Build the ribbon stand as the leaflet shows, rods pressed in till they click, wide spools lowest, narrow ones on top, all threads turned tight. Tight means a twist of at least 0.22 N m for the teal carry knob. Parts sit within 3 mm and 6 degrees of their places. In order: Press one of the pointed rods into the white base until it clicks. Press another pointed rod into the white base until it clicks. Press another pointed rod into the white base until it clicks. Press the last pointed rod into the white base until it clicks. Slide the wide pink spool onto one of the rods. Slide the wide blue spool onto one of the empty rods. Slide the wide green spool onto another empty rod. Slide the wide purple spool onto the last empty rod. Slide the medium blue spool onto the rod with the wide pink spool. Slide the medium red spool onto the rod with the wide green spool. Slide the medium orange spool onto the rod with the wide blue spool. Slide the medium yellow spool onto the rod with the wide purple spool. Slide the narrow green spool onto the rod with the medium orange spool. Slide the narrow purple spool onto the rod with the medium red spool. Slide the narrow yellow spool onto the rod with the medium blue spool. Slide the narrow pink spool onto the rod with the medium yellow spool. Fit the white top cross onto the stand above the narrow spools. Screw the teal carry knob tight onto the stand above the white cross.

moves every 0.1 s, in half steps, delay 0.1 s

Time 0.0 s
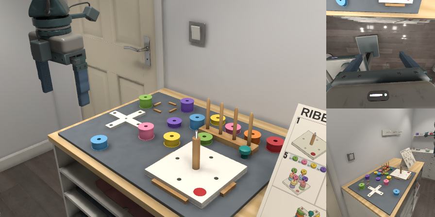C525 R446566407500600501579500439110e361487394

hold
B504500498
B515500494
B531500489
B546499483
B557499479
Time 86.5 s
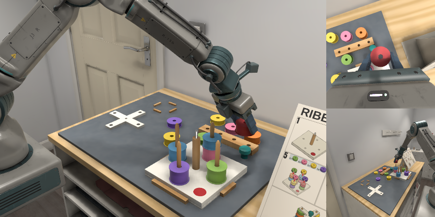C525 R548611451542586528556499417053e448510440

R418464432500474502500
R429482442502478502500
R446498454502482502500
R469506474
R487504490500496502500
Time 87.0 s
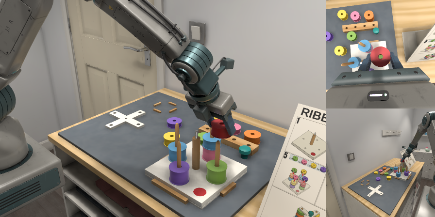C525 R531605437536586535571500429053e439503429

hold
hold
R502500498
hold
hold
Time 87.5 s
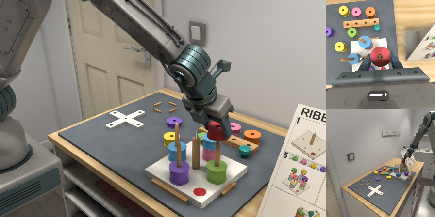C525 R531605436535587535571500430053e439503429

hold
R502510498500500498500
R503520496501500496500
R503528496e512510498
R500532498
R500544502
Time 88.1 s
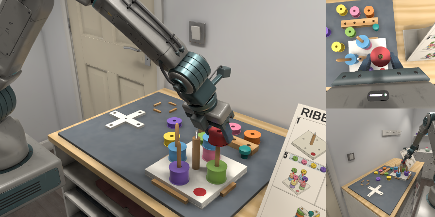C525 R531610436537586536571499430053e441505429

R500558500
R502570500
R502570500
R502556500500500498500
R502538500
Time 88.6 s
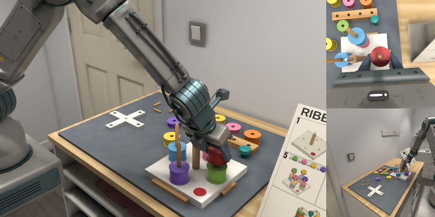C525 R531626436536586536571499430053e449512425

R500520500
hold
hold
R502502500500500500521
hold
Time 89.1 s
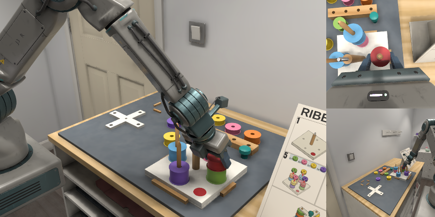C525 R531628436537586536571499430058e450513423

hold
hold
R498494500
R500470502
R500442502
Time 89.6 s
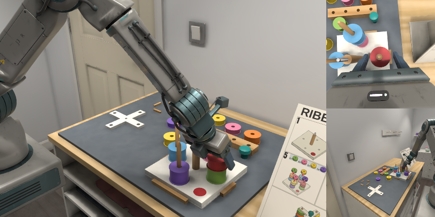C525 R531627436537586536571499430074e449512424

R507416511498502502500
R515408524495506505500
R533424551493506507500
R547450571493506507500
R557484584493506509500
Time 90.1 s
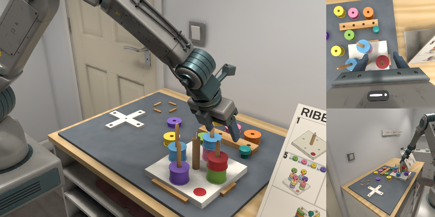C525 R537608445534589531569499427074e444507436

R561506587493508509500
R561524589493508507500
R559532589493508507500
R557540584493508507500e548568575
R555546582493508509500
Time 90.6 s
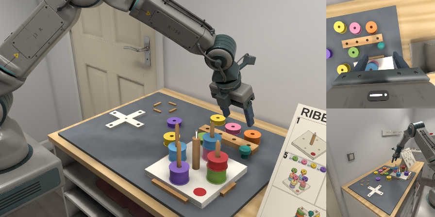C525 R552614466529593524564500423074e455520454

R553552582493508507500
R554556580493508507500
R552560576493506507500
R549564573493506507500
R538564560495506505500
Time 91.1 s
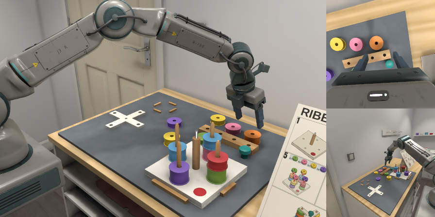C525 R564628486522596516559500420074e467545467

R529556542497504504500
R515534520
hold
hold
R500498500
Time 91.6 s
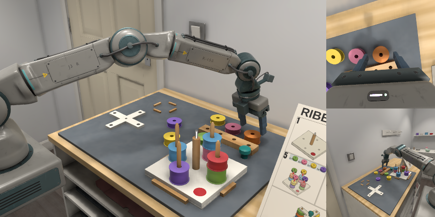C525 R568636492521597515558500418074e471558469

hold
hold
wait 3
R498520498
R498538498
R498548498
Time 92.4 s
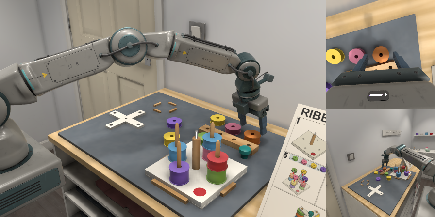C525 R568638492521597515558500418074e472559469

R500536500
R500520500
hold
hold
hold
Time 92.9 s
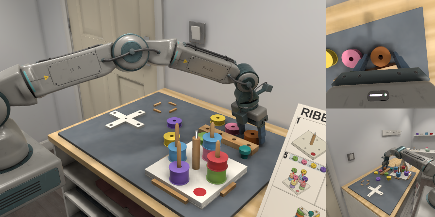C525 R568645491521597515558500418074e472562469

R500500500500500500460
R500500500500500500460
R500500500500500500460
R498502500500500500490
R496484497500500500490
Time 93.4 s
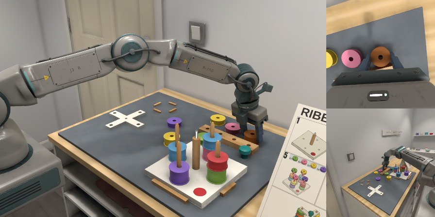C525 R568645491521597515558500418054e472562469

R491454495500498500490
R475422489
R451410477500494500500
R430414468500494500500
R419422461500492502500
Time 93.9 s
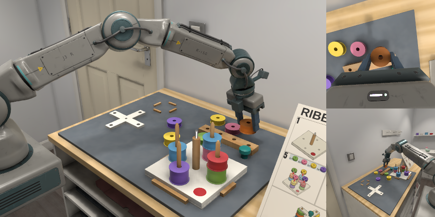C525 R559628487521596516560500420054e465540468

R411432456500492502500e433386487
R407440453500492502500
R404446453500492502500
R401450454500492502500
R400454452500492502500
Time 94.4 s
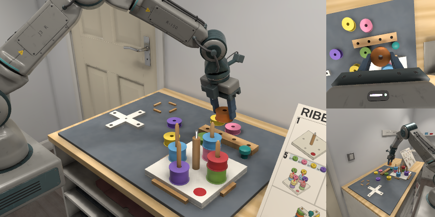C525 R537613476520596517566500425054e447514462

R398460450500492502500
R396466450500494502500
R396472450500494502500
R405484455500494502500
R423500461500494502500
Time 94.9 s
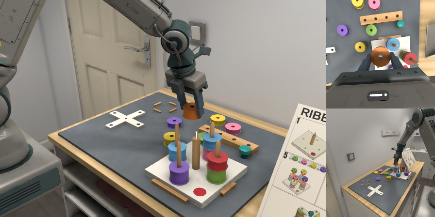C525 R511605464519596519570500429054e427497452

R449510473
R476508487
hold
hold
hold
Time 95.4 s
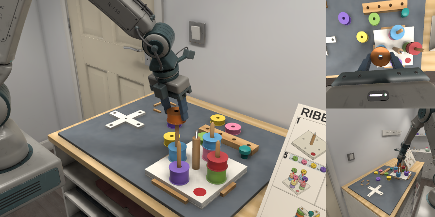C525 R504606461518597518571500430054e423495450

hold
R502510500
R504520501
R504528501
R502532500
R500546500
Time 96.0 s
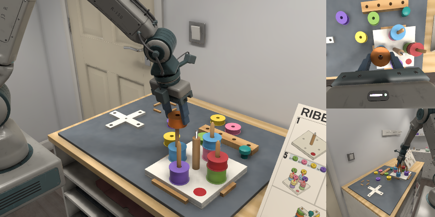C525 R505611461518597518571500430054e427497450

R500560500
R502568500
R502564500
R500552502
R500536500
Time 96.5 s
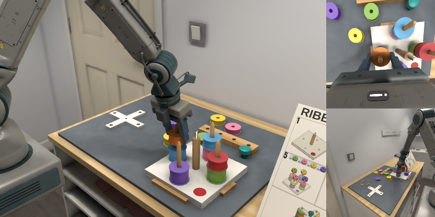C525 R505626461518597518571500429054e436502450

R500518500
R502506500
Re501502508
hold
hold
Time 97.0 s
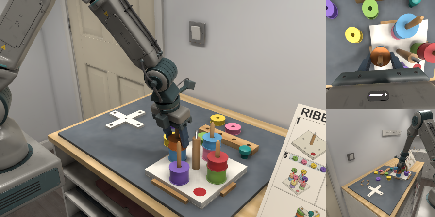C525 R505628461518597518571500429054e437503451

hold
R500500500
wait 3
R500500500500500500520
hold
hold
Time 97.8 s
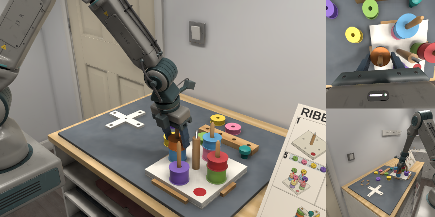C525 R505628461518597518571500429074e437503451

hold
R500490500
R500462502498498502500
R498436512493494505500
R496420528491492507500
R494434548489492509500
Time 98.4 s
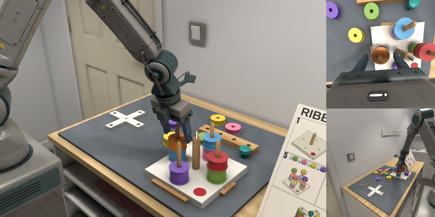C525 R504620462516597516573500431074e431500454

R491472569488490511500
R489516583488490511500
R491550584488490511500
R490566575488490511500
R491576565489490509500
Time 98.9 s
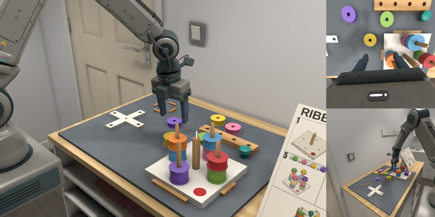C525 R502619480506600508578500438074e432505467

R492578555489490507500
R494572542491492505500
R497554524493494505500
R499528510
hold
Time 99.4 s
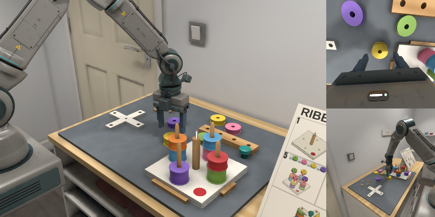C525 R500636491500600500582500443074e439515478

hold
hold
hold
R498520498
R498536498
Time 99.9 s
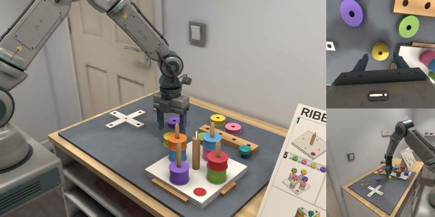C525 R500637491500600500582500443074e439515478

R498544500
R500534502
R500520500
hold
hold
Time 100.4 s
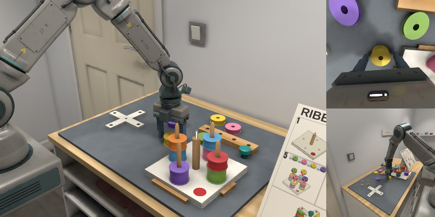C525 R500645491500600500582500443074e443519479

hold
R500500500500500500460
R500500500500500500460
R500500500500500500460
R500500500500500500490
R500482498500500500490
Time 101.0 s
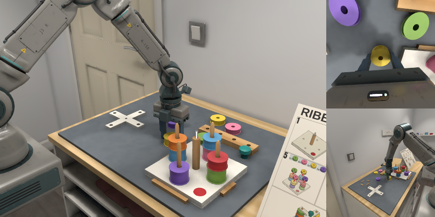C525 R500645491500600500582500443054e443519479

R500450498500500500490e475474495
R501416492e459456486
R500398484
R502394468
R502396454
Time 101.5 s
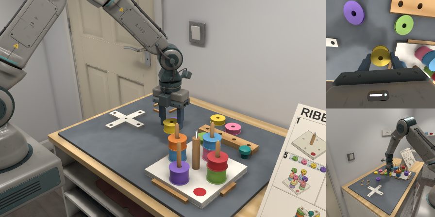C525 R500625488500600500583500444054e434509474

R504404438500502500500
R506414426
R506428412
R507442402500500502500
R506458394
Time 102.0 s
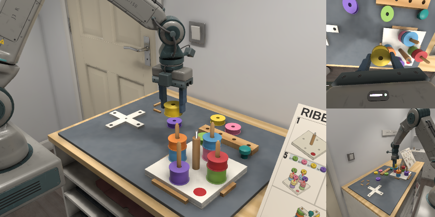C525 R502605469501600500582500443054e427499461

R509470390
R507486388
R507500388
R508516400
R506528424
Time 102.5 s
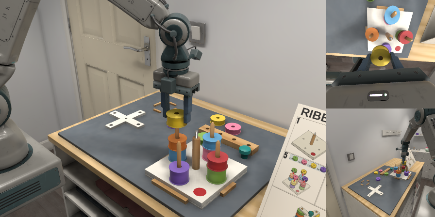C525 R504602441500600501582500443054e428498451

R504530454
R501518480
hold
hold
hold
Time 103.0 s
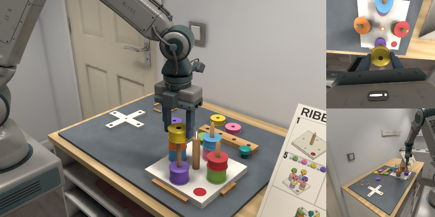C525 R505606435500600500582500443054e431499449

hold
R500510500
R500520500
R500530500
R500532500e517512510
R500544500
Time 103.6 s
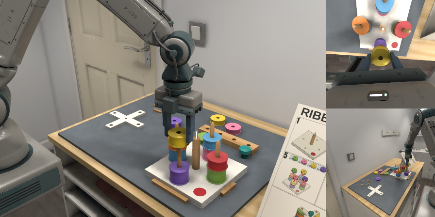C525 R505611435500600500582500443054e434501450

R500558502
R500570502
R500568500
R500554500
R500536500
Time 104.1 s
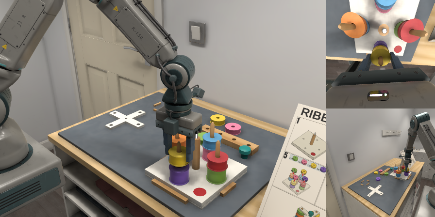C525 R505626435500600500582500443054e442507452

R500518500
hold
hold
R500502500500500500520
hold
hold
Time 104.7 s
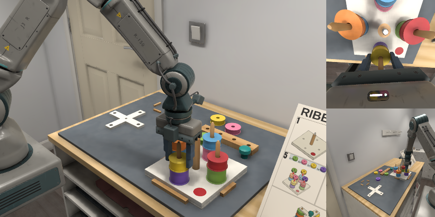C525 R505629435500600500582500443073e443508452

hold
R500480502
R501450506
R506424517
R513414536
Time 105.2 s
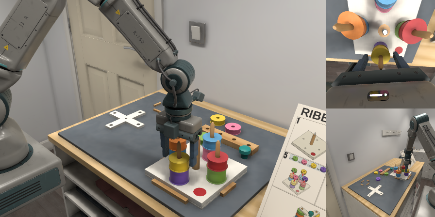C525 R505623436500600500582500443074e439504452

R524422558
R532438577
R536462590
R541482598
R543500601e522530549
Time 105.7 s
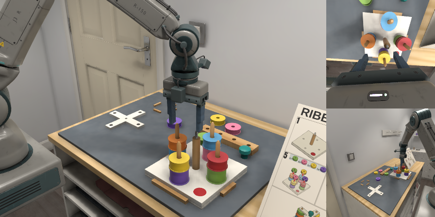C525 R512607453500600500582500443074e436504458

R541514600
R539528596
R538538594
R537550588
R533562583
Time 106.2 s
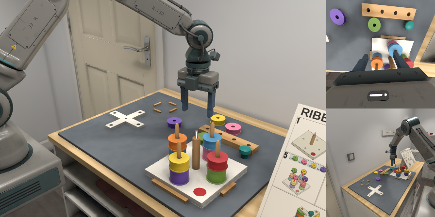C525 R522613478500600500582500443074e444515471

R529574571
R524582558
R519580541
R511572524
R505548509
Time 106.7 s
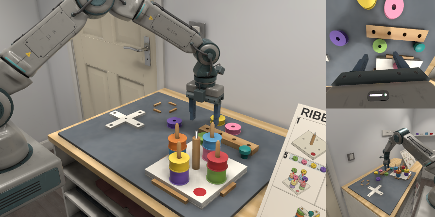C525 R527632493499600500582501443074e453530478

R500524502
hold
hold
hold
hold
R498522500498498500500
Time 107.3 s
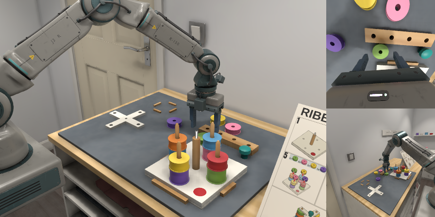C525 R528637493500600500582500443074e454531479

R496544499
R496552499e510528514
R500540500
R500524500
hold
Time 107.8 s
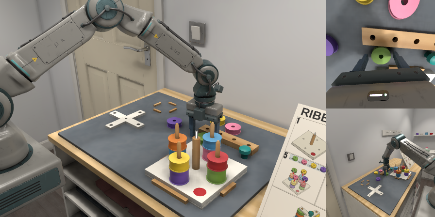C525 R527646493500600500582500443074e456536481

hold
hold
R500500500500500500460
R500500500500500500460
R500500500500500500460
R500500500500500500490
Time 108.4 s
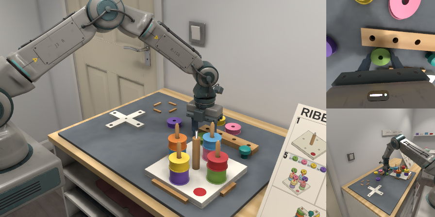C525 R527646493500600500582500443054e456536481

R498482498500500500490
R497452495500500500490
R490420485
R480402471
R468400453
R459406442
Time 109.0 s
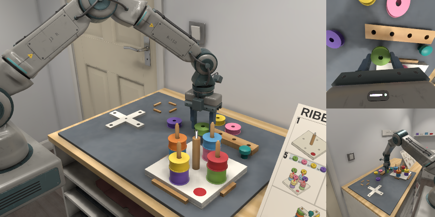C525 R525630489500600500582500443054e449523476

R452416435500502500500
R449422430
R444430424
R440438419500500502500
R444458424e451454461
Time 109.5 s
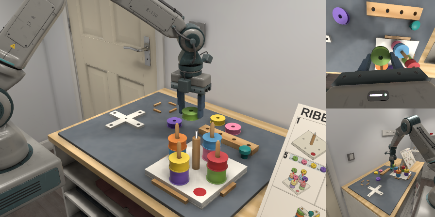C525 R512610472501600500582499443054e434505464

R454484437
R469504459
R487506480
R497502494
hold
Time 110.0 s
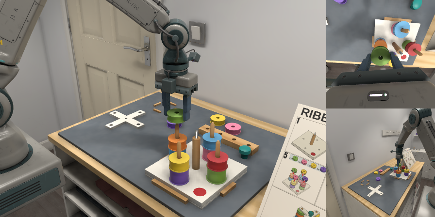C525 R504607461500600500582500443054e429500460

hold
hold
R502510500
R502522500
R502530500
R502534500
